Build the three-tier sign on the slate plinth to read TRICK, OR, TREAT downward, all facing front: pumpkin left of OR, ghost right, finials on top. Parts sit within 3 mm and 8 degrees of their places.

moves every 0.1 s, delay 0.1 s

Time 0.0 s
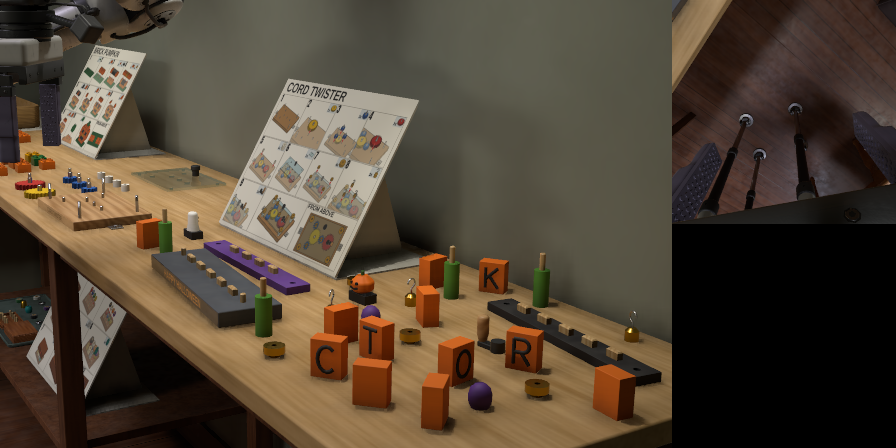C514 R408550536500600500488500401110e427505623

hold
R500497500
R500490500e500491500
R500483500e500482500
R500479500e500478500
R500481500e500480500
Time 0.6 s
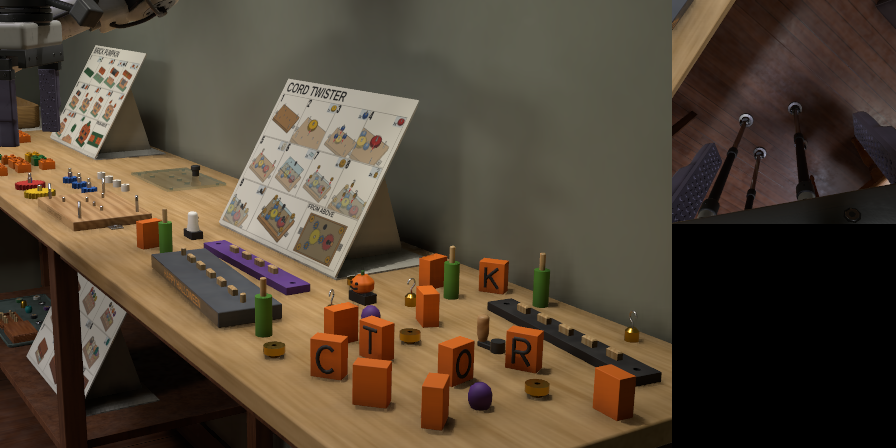C514 R408544536500600500488500401110e427501623

R500487500e500485500
R500495500
hold
hold
R500499500
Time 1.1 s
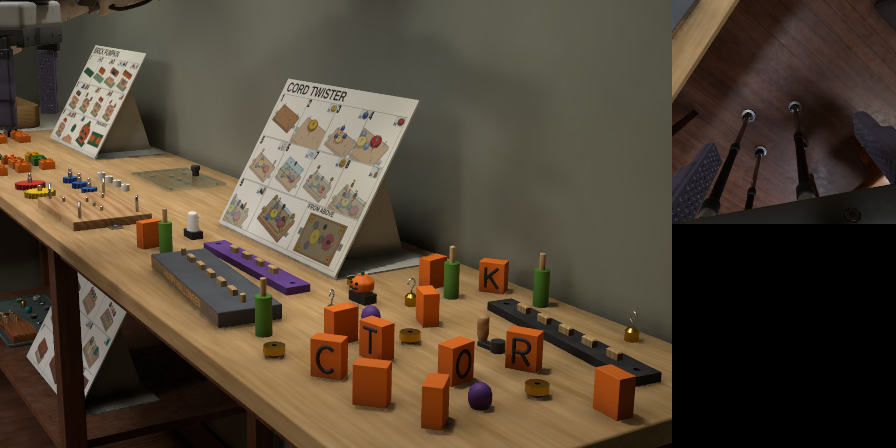C514 R408540536500600500488500401110e427495623

hold
B501499500
B505496498
B512490496
B520483494
B527477492
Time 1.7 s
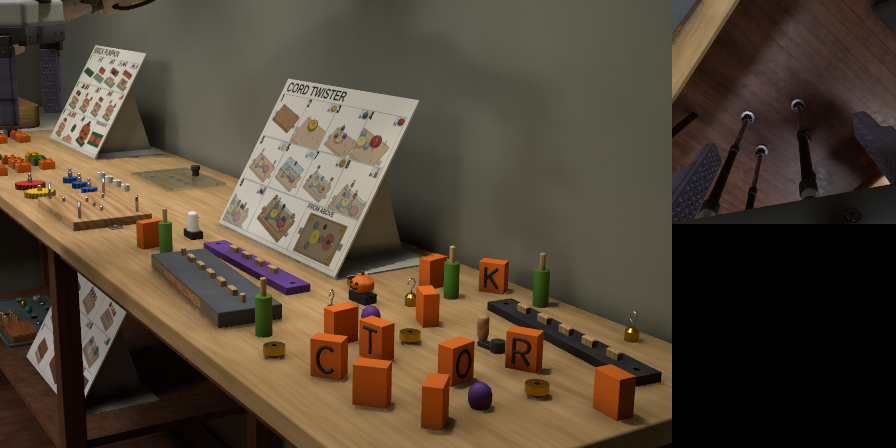C514 R410539532500600500487500401110e430495620

B533472490
B538468488
B542464487
B546461486
B548459485
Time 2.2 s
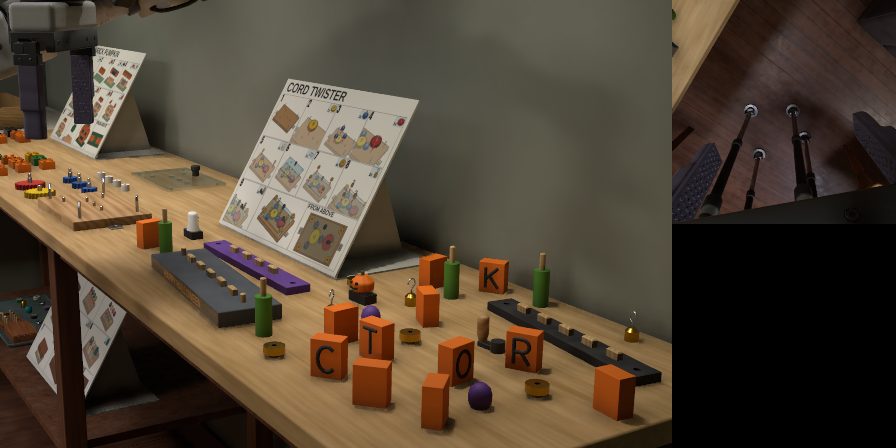C514 R425540507500600500483500401110e447495596

B548459485
B548459485
B546460486
B544463487
B540466488
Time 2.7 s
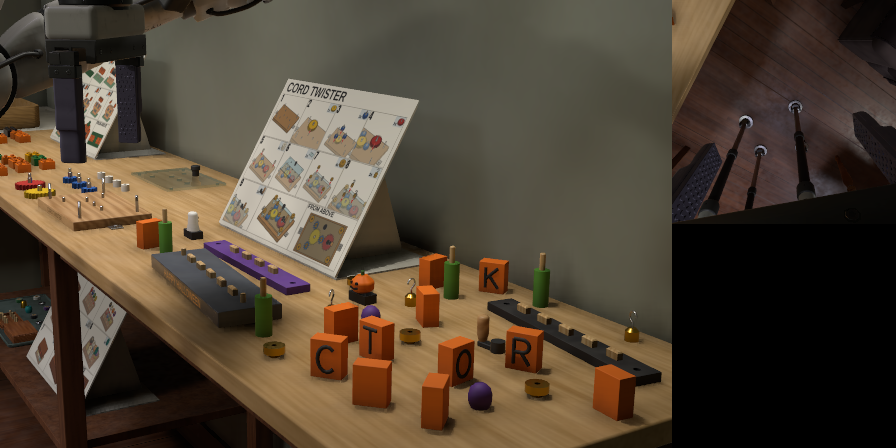C514 R444540474500600500477500403110e470494562

B535470489
B529475491
B523481493
B516487495
B508493497
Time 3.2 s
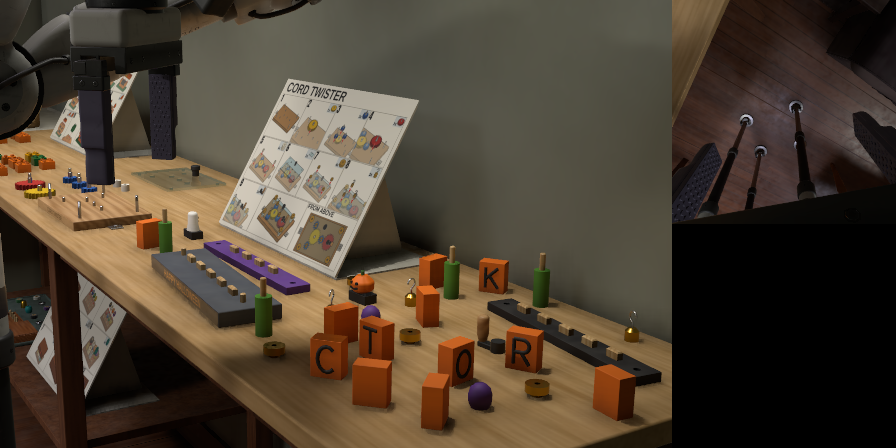C514 R454540453500600500474500403110e485494538

hold
hold
hold
hold
hold
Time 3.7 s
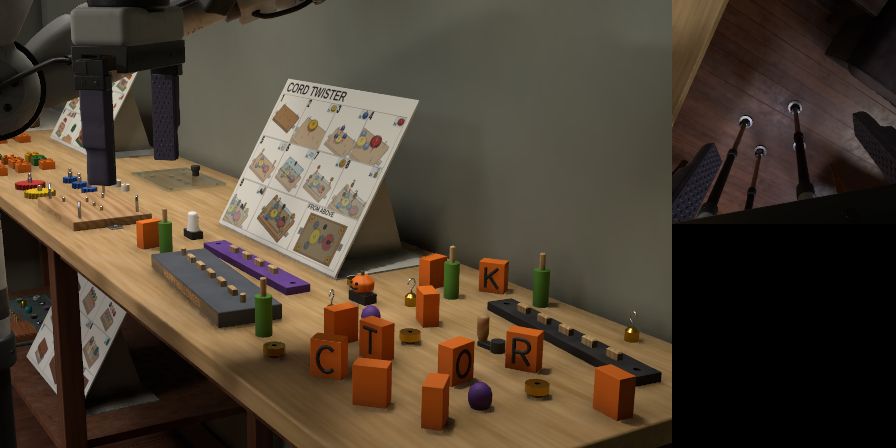C514 R454540452500600500474500404110e486494535

hold
hold
R503503507500500500460
R506507516500499500460
R510512530500497500460
R514517542500497500460
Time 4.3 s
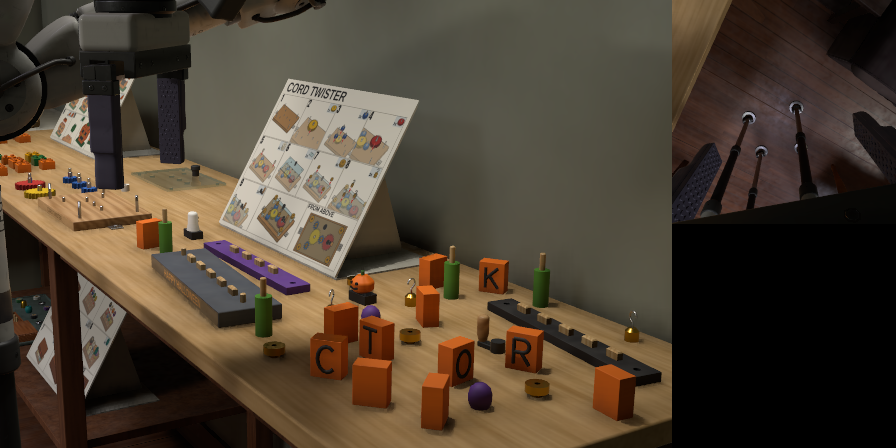C514 R456541455500600500474500403108e486496539

R517520549500496500460
R518521552500495500460e463514562
R518521553501495500465e455510562
R517521554501495500500
R516523553501494500500e448517551
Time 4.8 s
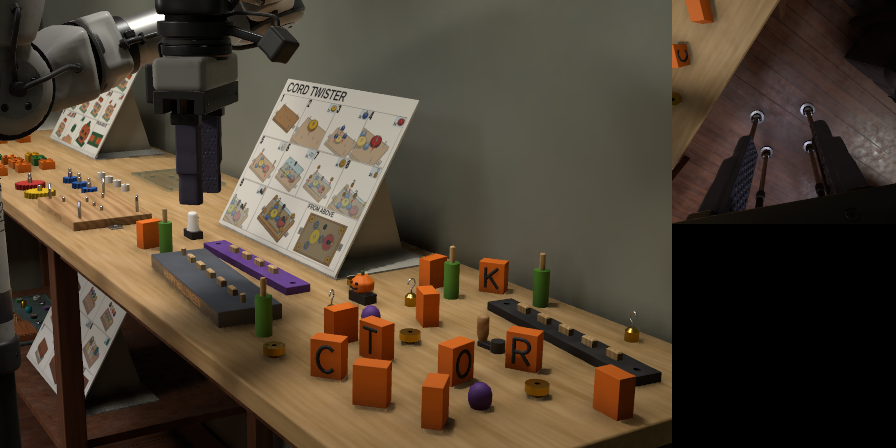C514 R465552481500600500482500402040e471507570

R515524554501494500500e442512545
R512523555501494500500e442520538
R510524554500494500500e442528532
R509525554501494499500e440520526
R507526554501494499500e438506519
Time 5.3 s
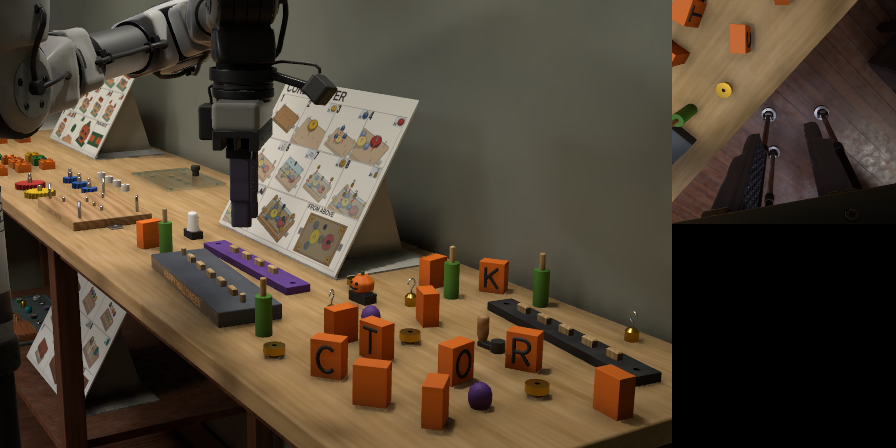C514 R472565510500600499493499400034e440520593

R504526554501494500500e440505514
R502527554501494500500
R500528553501495500500
R499528550501496500500
R499526541501496500500
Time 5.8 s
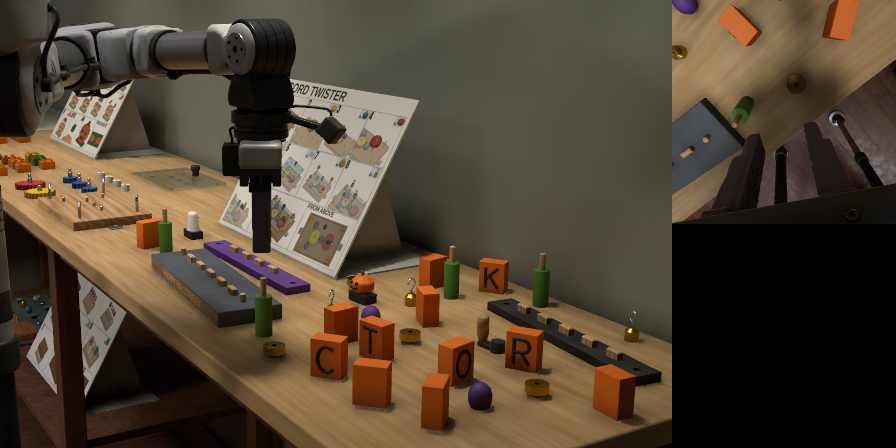C514 R474579539500600500504500400034e408527600

R500524531501497500500
R501519517
R501513506
R500506502
R500502500
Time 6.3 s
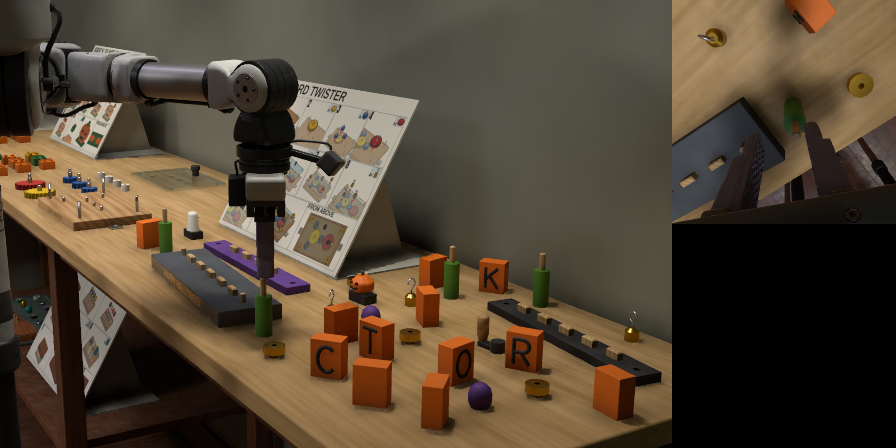C514 R474591553500600500508500400034e397533599

hold
hold
R499506497499499500500
R499514493
R499524493e502515499
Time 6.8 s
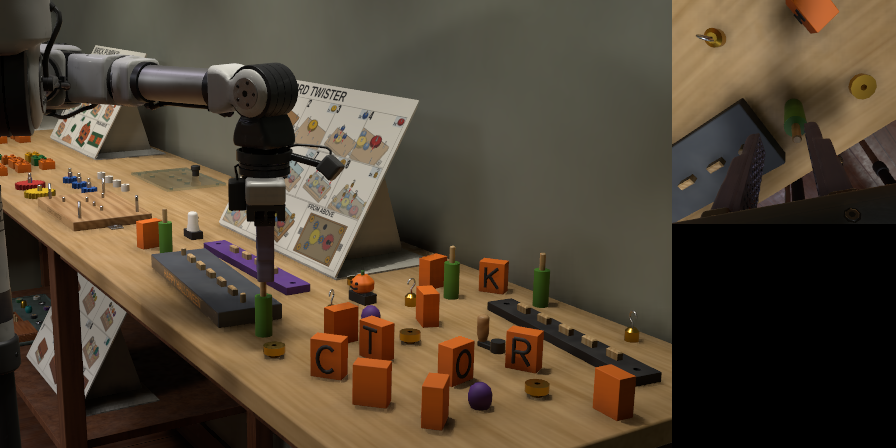C514 R474592552500600500509500400034e397533599

R499529494e500518499
R499525497499500500500e499515498
R500516499
R500507500
hold
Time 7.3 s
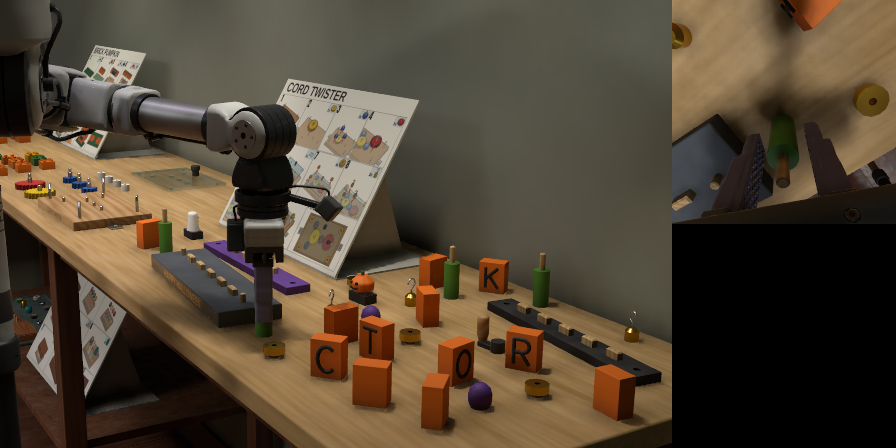C514 R474604550500600499509499400034e398541599

hold
R499500500500500500466
hold
R500500500
hold
hold
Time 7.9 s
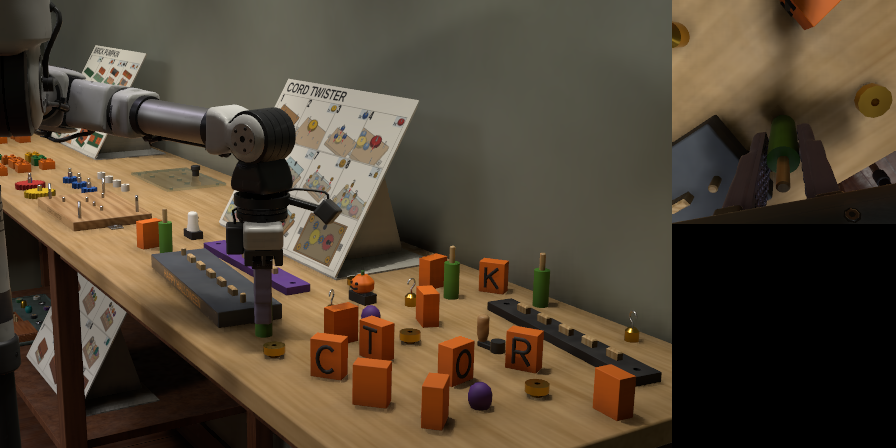C514 R474605550500600499509499400022e398541599

hold
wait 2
R500493500
R500484500
R500471500
R501462500e502484502
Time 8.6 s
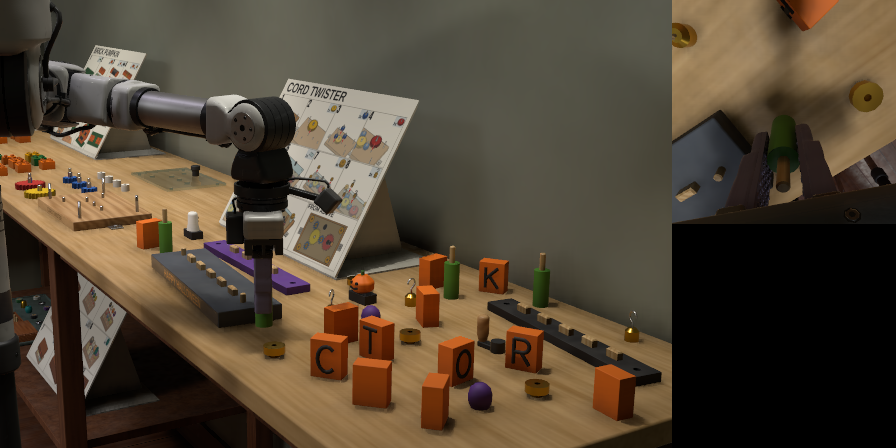C514 R474600550500600499509499400021e398539599

R501467500
R500477500500500500500
R500488500
hold
hold
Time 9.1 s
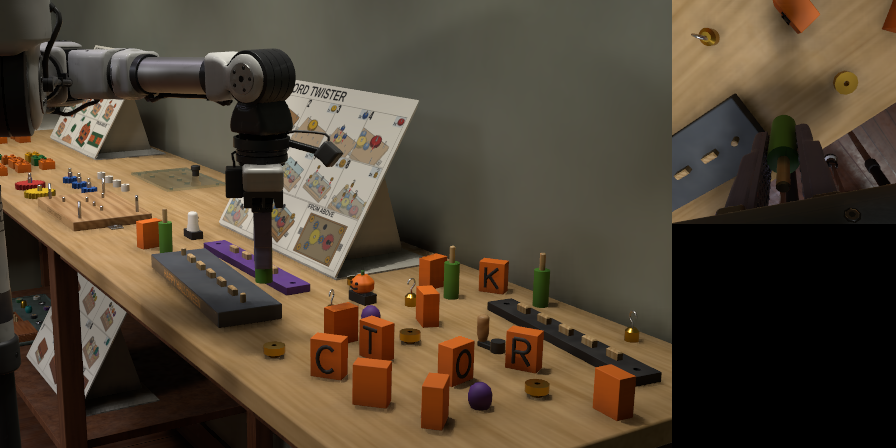C514 R474587550500600499509499400021e398532600

hold
R500492500
R500484500
R500476500
R501472500
R503480501
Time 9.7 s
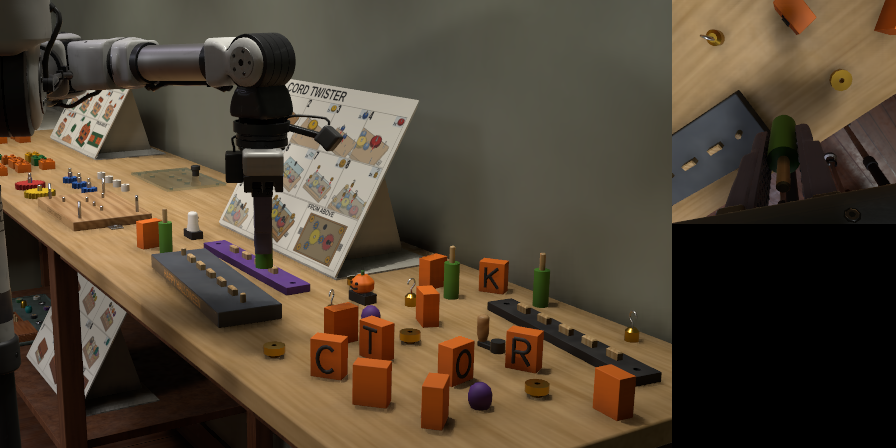C514 R474581550500600499509499400021e399529600

R507494503
R514512506500499500500
R519527507
R520534507501499500500
R517536507501498500500
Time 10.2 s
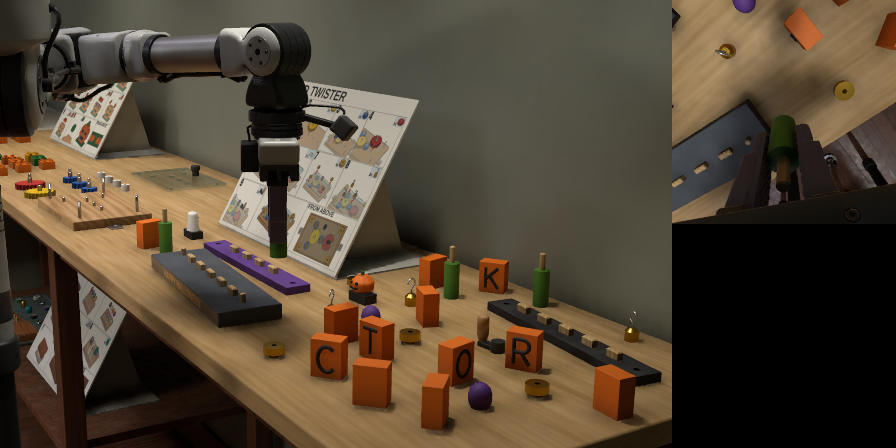C514 R479581552500600499510499400021e403528600

R512535505
R508532503e504519499
R504524502
R501515500
R500507500
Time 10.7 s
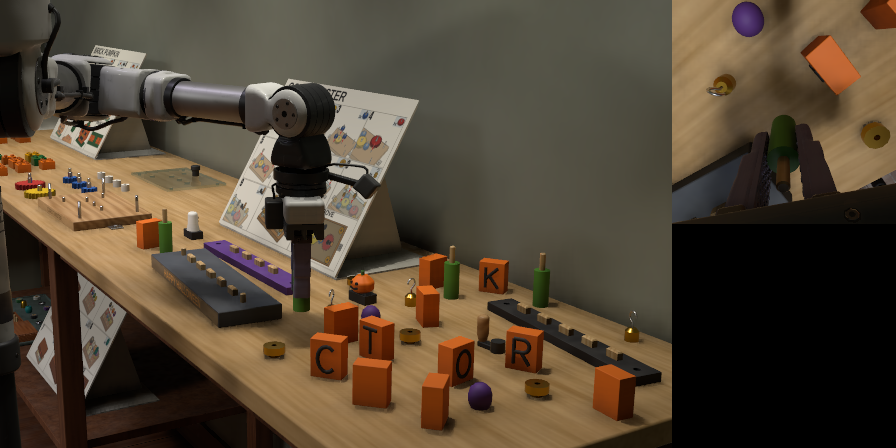C514 R486599554500600499512499401021e408537600

R500502500500499500500
hold
hold
R500505500
R500510500
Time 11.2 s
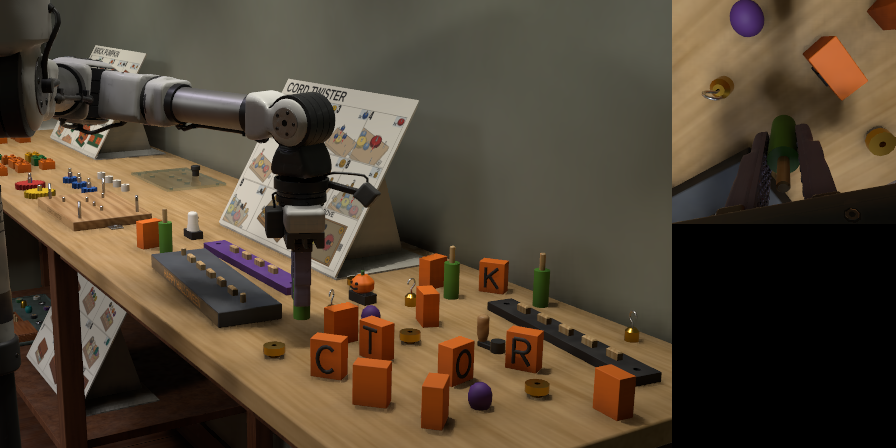C514 R486600554500600500512500401021e408538599

R500511500
R500508500
R500505501
hold
hold
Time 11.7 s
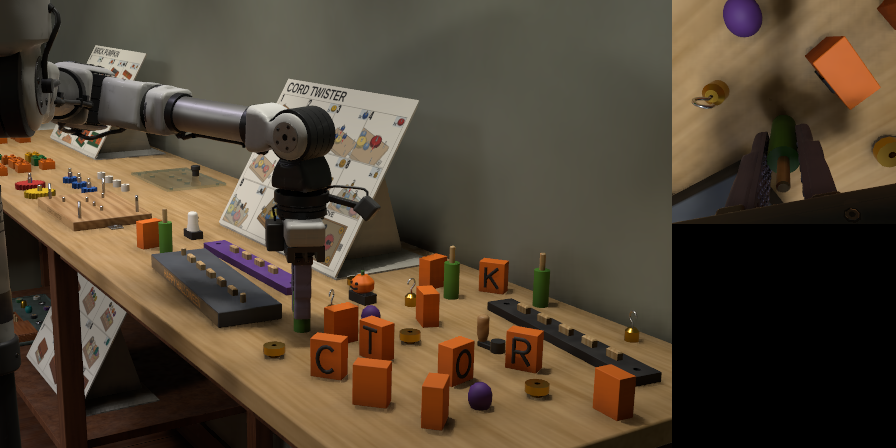C514 R486605554500600499512499401021e408540599

R499501500500500500514
hold
hold
hold
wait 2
R500494500
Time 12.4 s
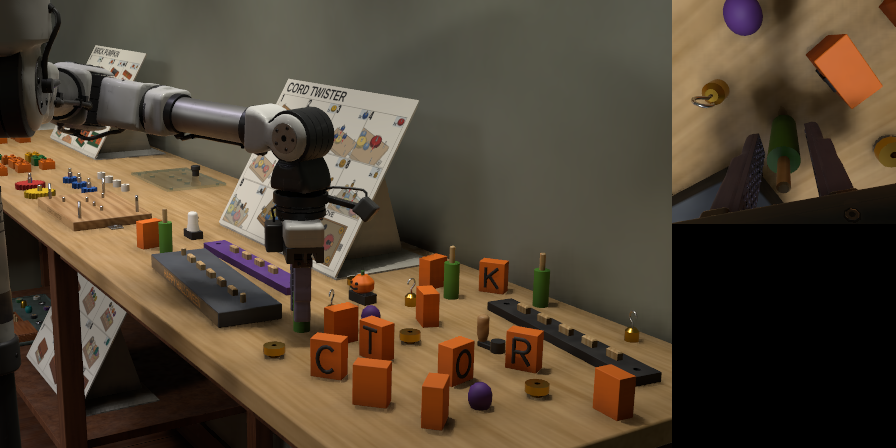C514 R485605554500600499512499401035e407540599

R501485500
R501475500500503500500
R500465499500509500500e500483502
R500464499500512500500e501486501
R501471500500513500500e501486501
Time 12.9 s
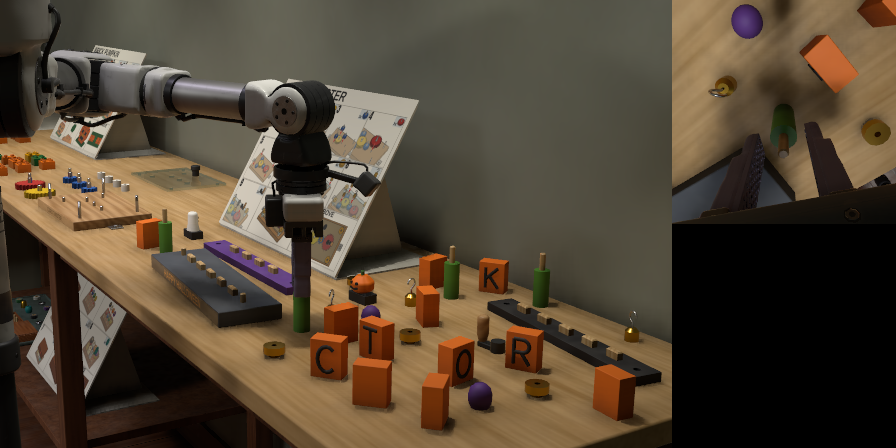C514 R486595554500600500506500400035e408535600

R501484500499511500500
R501496500
R501502500500501500500
hold
hold
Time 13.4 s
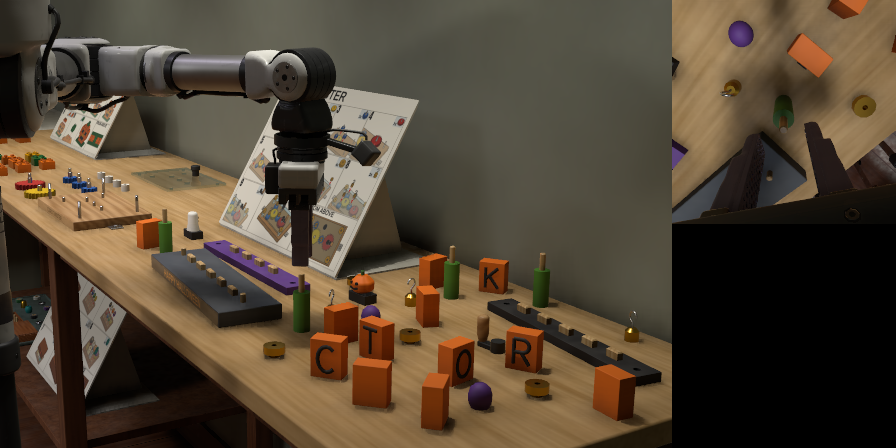C514 R486587554500600499492499400035e408531600

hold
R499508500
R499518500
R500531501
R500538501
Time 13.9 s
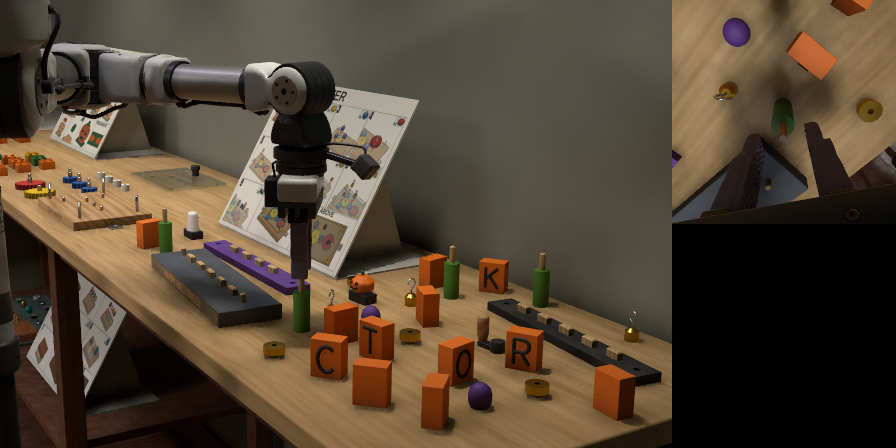C514 R486593554500600499492499400035e408533600

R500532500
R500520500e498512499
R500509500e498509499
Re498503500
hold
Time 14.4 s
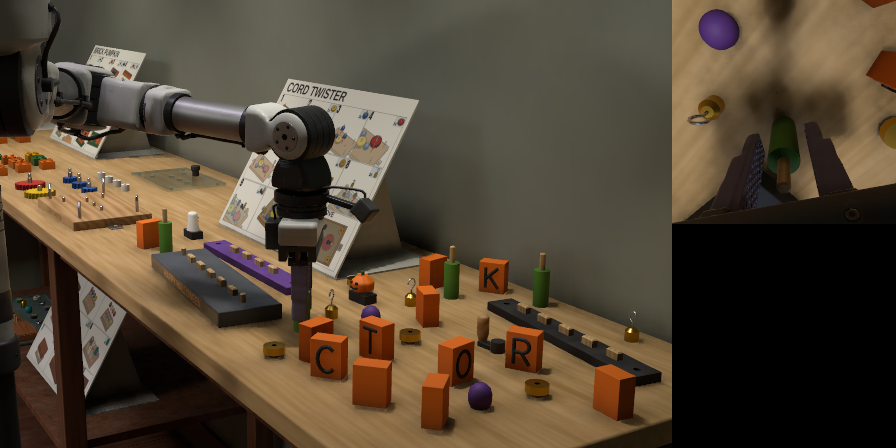C514 R486605554500600499492499400035e407540599

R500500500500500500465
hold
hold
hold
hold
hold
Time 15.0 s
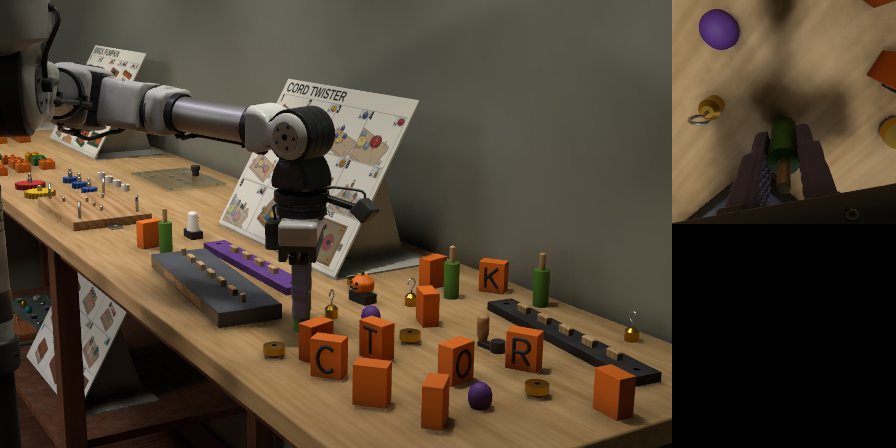C514 R486605554500600499492499400021e407540599

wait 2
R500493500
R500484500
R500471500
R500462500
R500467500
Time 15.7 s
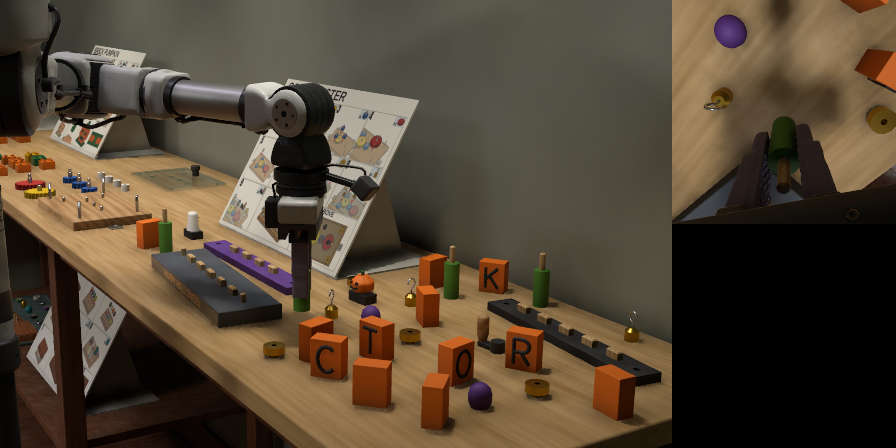C514 R486595554501600499492499400021e407536600

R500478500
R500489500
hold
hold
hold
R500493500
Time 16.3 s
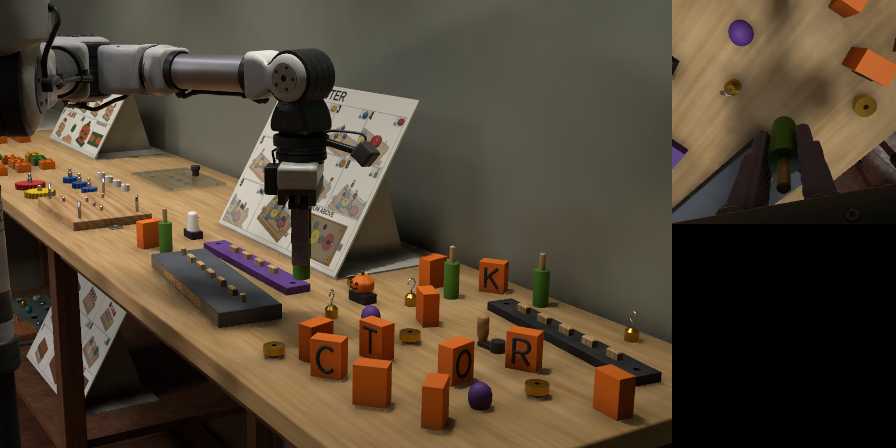C514 R486587554500600499492499400021e408530600

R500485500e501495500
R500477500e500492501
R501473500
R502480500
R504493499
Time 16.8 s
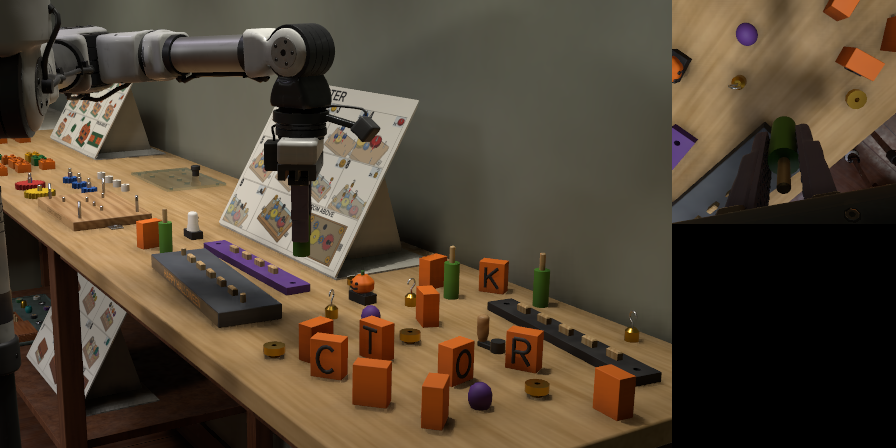C514 R486578554501600500492500400021e408526600

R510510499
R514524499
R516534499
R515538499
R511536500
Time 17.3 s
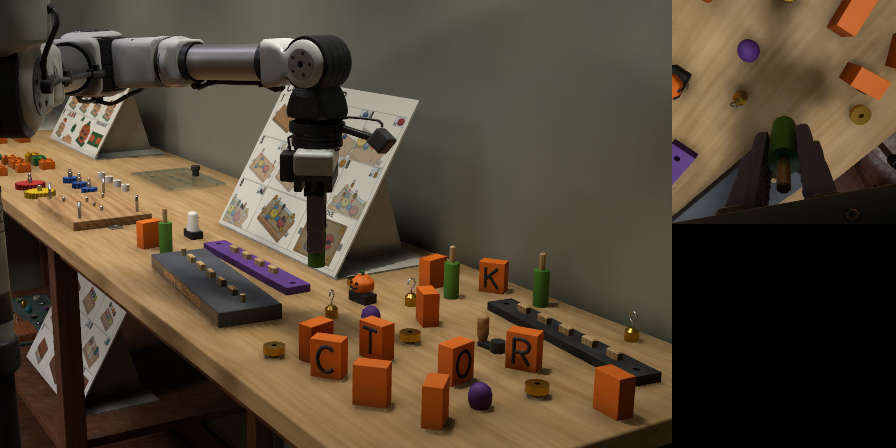C514 R491585554500600499492499400021e414529600

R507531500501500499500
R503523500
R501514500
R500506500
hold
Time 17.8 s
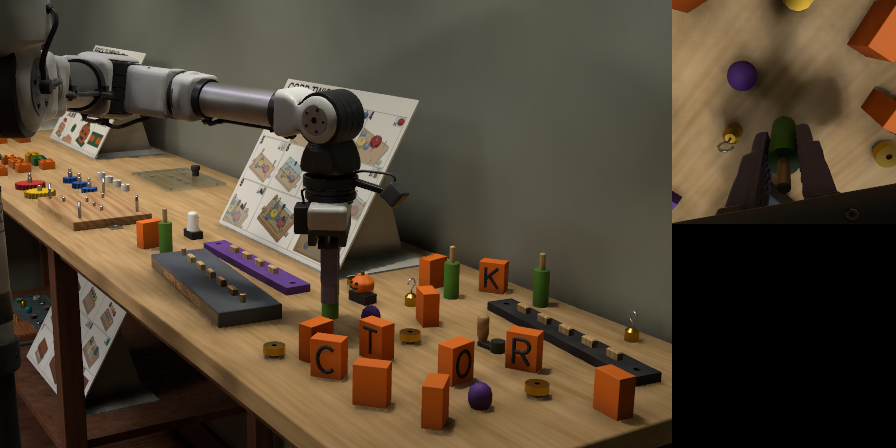C514 R495600554501600500492500400021e417536599

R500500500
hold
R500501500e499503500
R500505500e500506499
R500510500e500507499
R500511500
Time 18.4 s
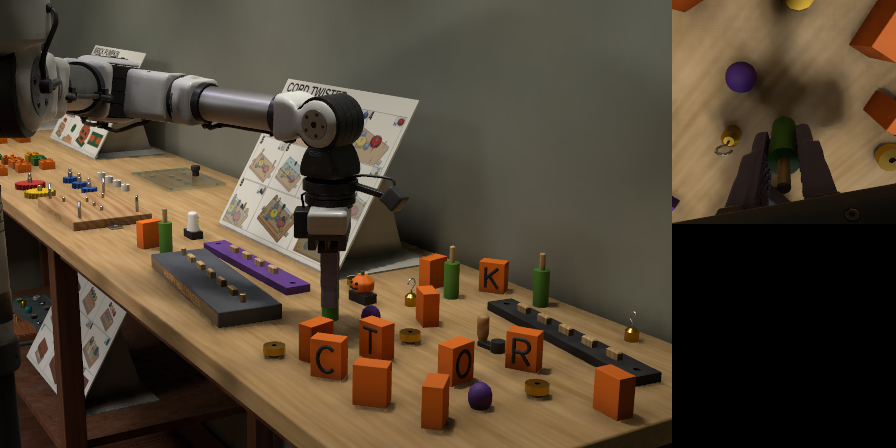C514 R495601554501600500492500400021e417538599

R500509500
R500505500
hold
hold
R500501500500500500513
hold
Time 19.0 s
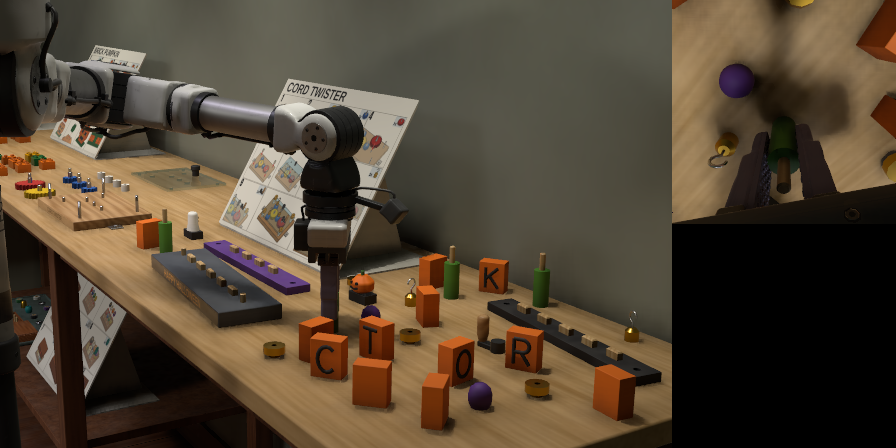C514 R495605554501600500492500400021e417539599

hold
hold
hold
hold
R500495500
R500486500
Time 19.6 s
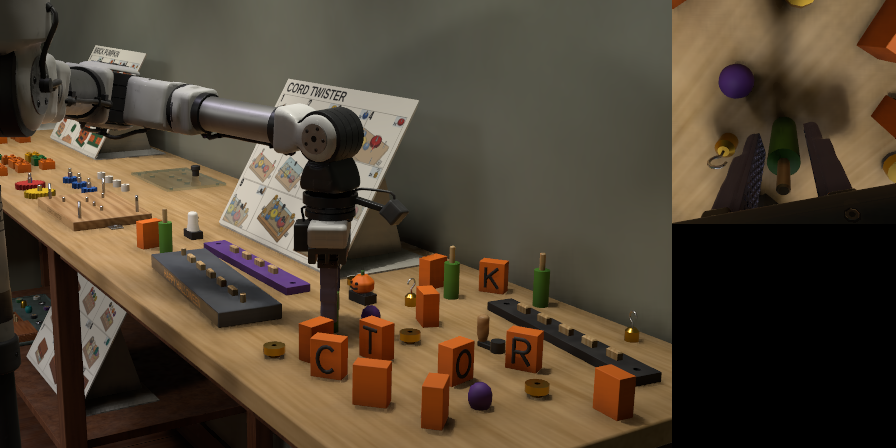C514 R495605554501600500492500400034e417539599

R500475500500497500500
R500464500500491500500
R500463500499488500500
R500471500499487500500e501490500
R499484500500490501500
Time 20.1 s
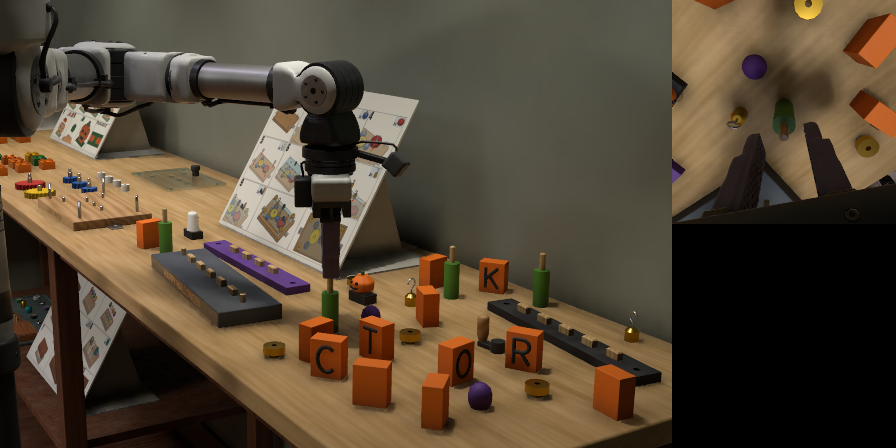C514 R495589554501600499505499400034e417532599

R500496500500495501500
R500502500
hold
R500501500
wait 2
R500508500
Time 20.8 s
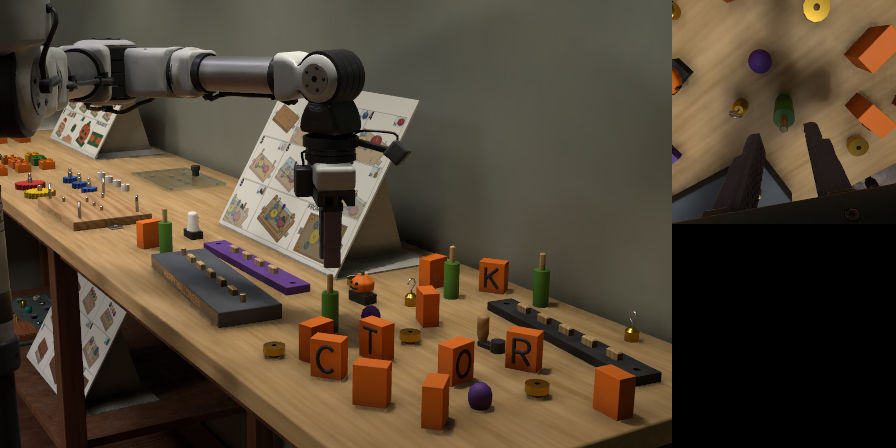C514 R495587554500600499512499401034e417531599

R500518500
R500531500
R500538500
R500531500
R500520500
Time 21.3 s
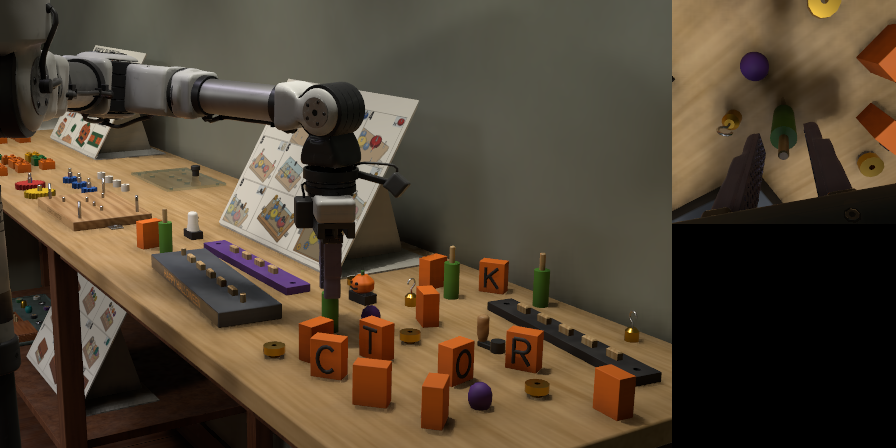C514 R495599554500600499512499401034e417537599

R500509500
hold
R500500500
R500500500500500500466
hold
hold
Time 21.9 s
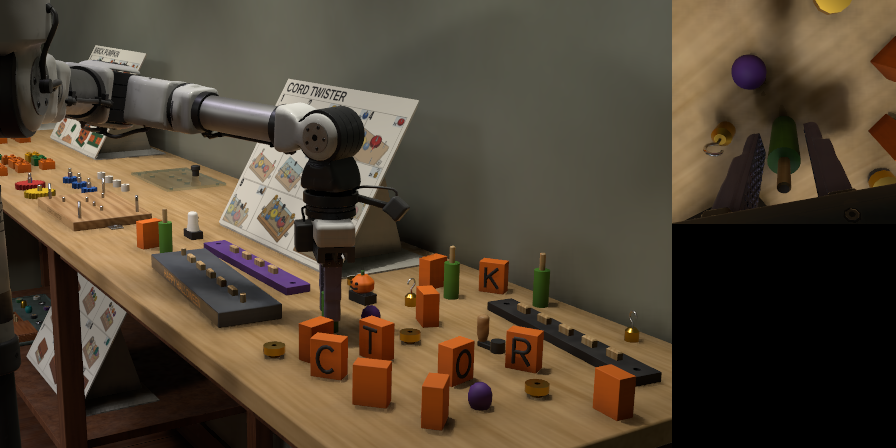C514 R495605554500600499512499401034e417539599

hold
hold
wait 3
R500493500e499501500
R500484500
R500472500
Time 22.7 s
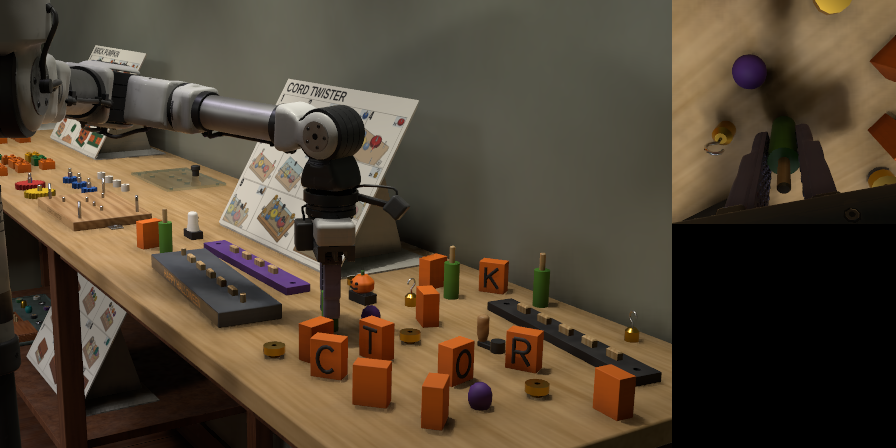C514 R495603554500600499512499401021e417539599

R500463500
R500467500
R500477500
R501489500
R500497500
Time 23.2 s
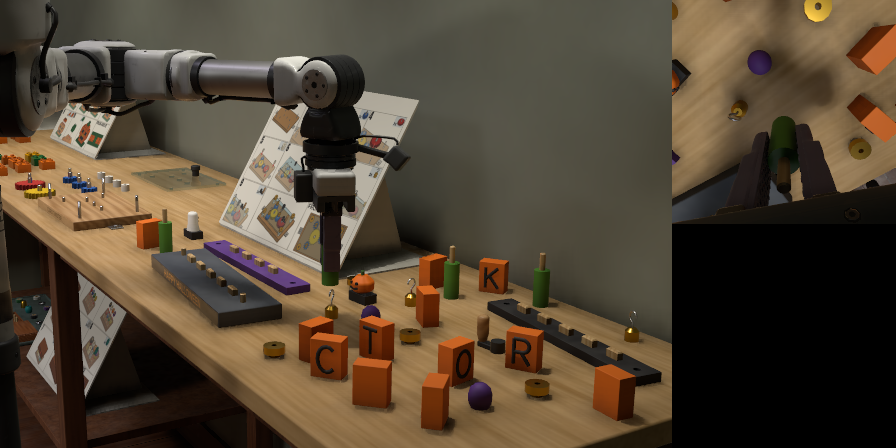C514 R495588554500600499512499401021e417531599

R500500500
hold
R500499500
R500493500
R500486500
R500478500
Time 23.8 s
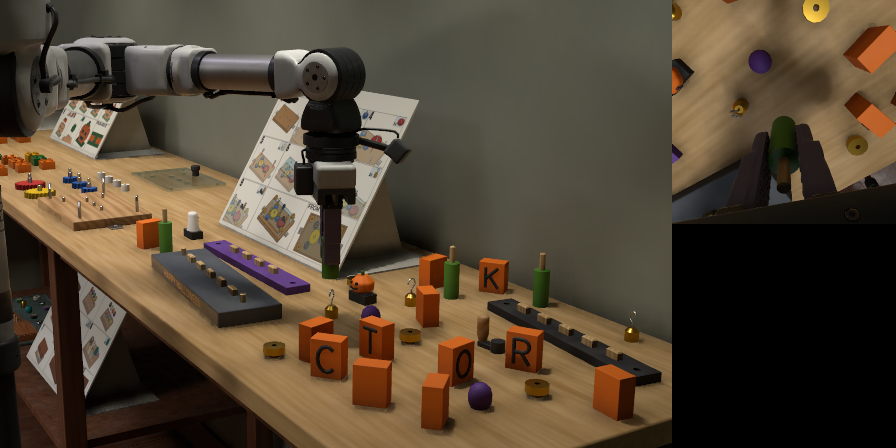C514 R495586554500600499512499401021e417530599

R500474500
R499480499
R497492499
R493508499e494508501
R488522498
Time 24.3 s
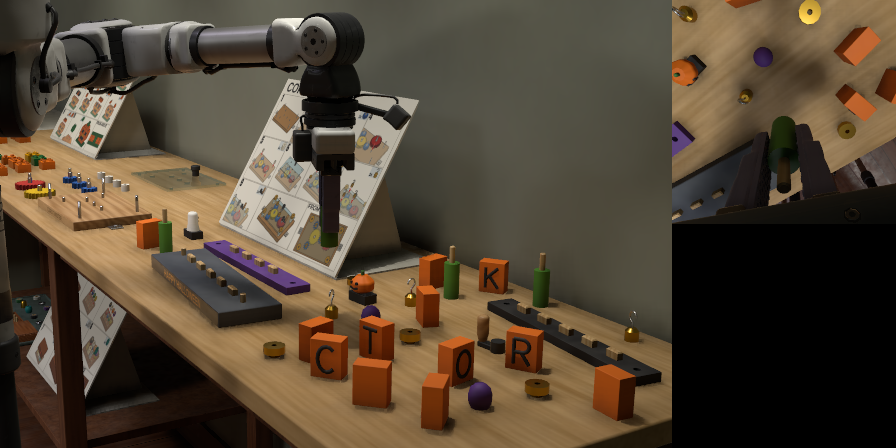C514 R494576554500600500512500401021e417525599

R486534497
R486539497
R490537498
R494532499
R497523499
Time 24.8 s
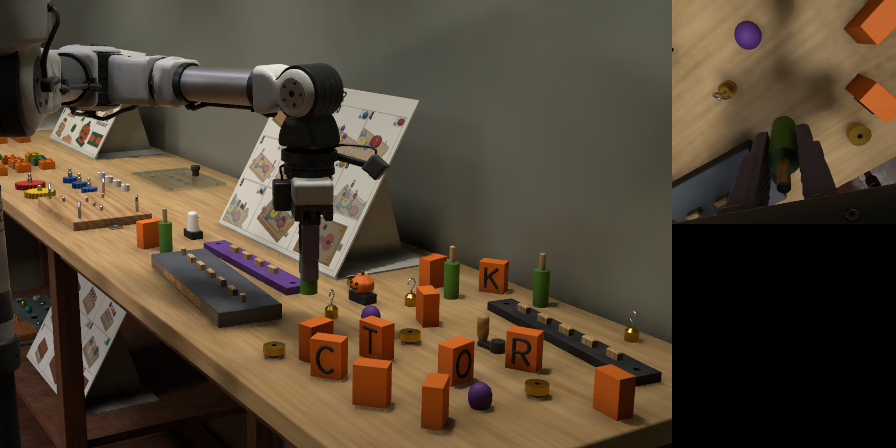C514 R488593552500600499512499401021e411534600

R498514500
R499507500
hold
hold
hold
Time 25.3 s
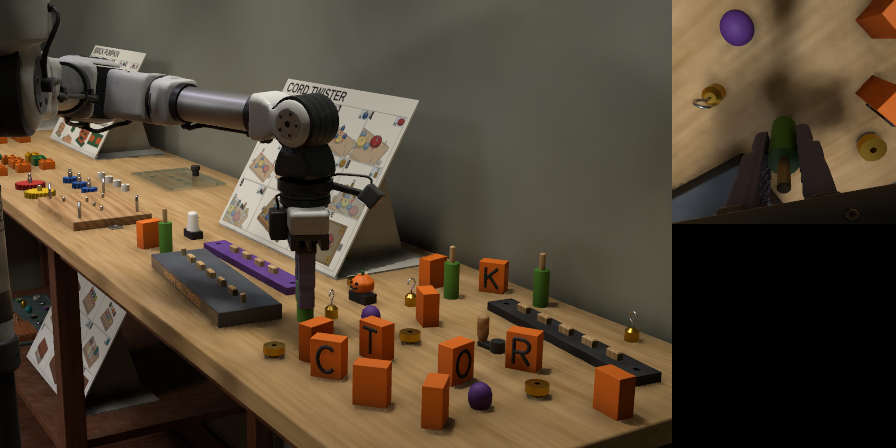C514 R487600552500600499512499401021e410537599

R500505500
R500510500e500508499
R500511500
R500508500
R500504500
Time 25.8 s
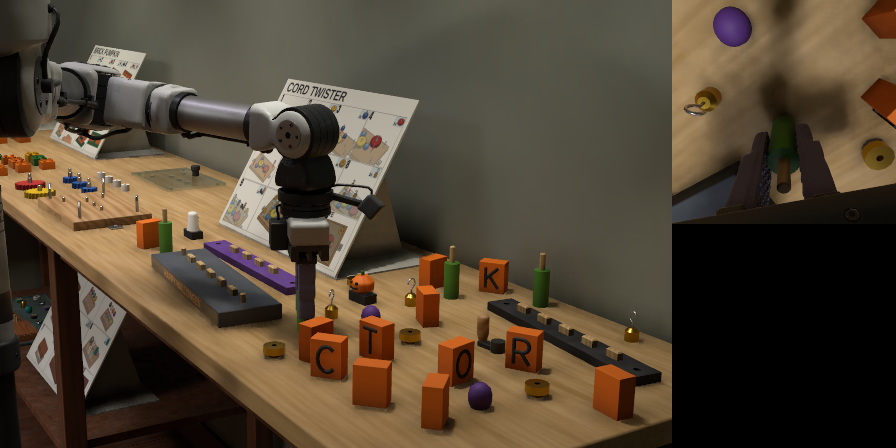C514 R487604552500600499512499401021e410540599

hold
R500501500
hold
R500501500500500500513
hold
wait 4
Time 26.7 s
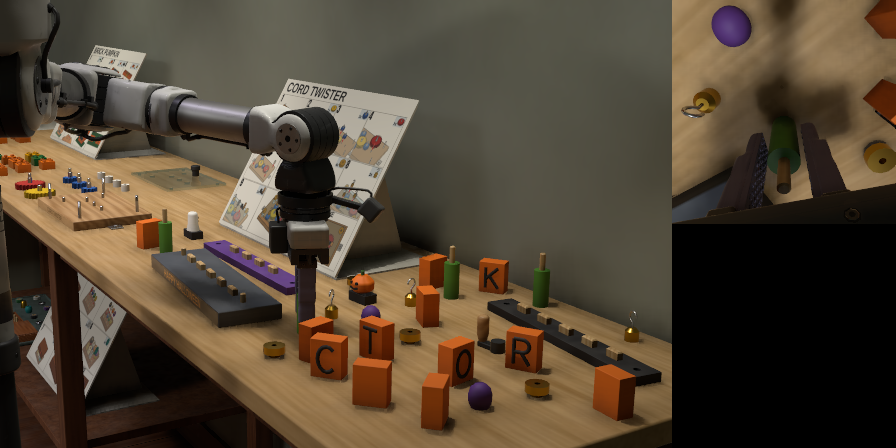C514 R487605552500600499512499401034e410540599

R500498500
R500490500
R500481500500499500500
R501469500500494500500
R500462500500489500500e501486501
